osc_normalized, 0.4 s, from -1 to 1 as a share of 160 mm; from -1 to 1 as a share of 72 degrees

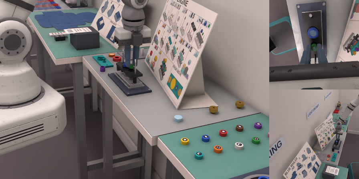R 462 0 86, 2 7 -100, 97 -26 0, 15. Base. Camera -191 -827 481, 57 70 -42, 78 -62 2

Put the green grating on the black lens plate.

[0.000, 0.000, -0.021, 0.000, 0.000, 0.000, 0.78, 0.000, 0.000, 0.000]
